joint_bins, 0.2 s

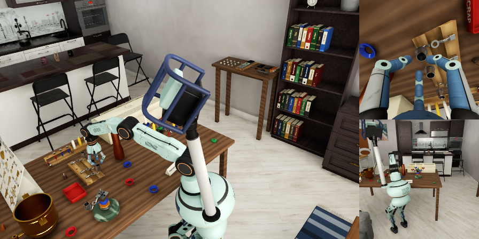R joints 31 56 49 5 66 -19, 557 -352 111, 0 0 -100, 97 -24 0, 36, tips 0 -26 147, 22 13 147, -23 13 146. Torso joints 236. Base. Camera 43 1044 1230, -3 -85 -52, -100 7 -6

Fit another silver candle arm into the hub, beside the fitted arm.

128 128 128 128 128 128 64 128 128 128 128 128 128 128 128 128 128 128 128 128
